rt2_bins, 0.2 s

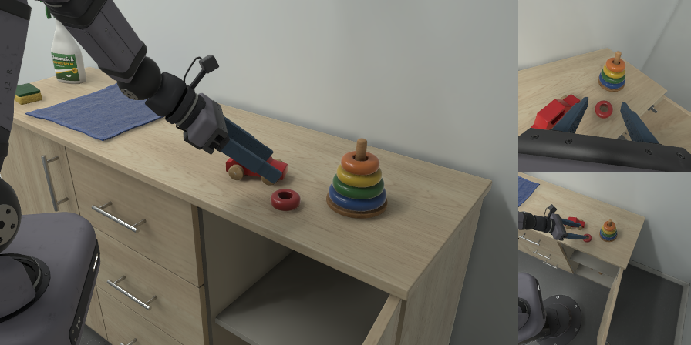R 434 307 890, 77 3 -64, 4 -100 0, 77. Camera 331 -489 1306, 9 87 -48, 99 -11 -1

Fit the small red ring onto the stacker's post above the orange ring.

0 136 128 117 128 128 128 102
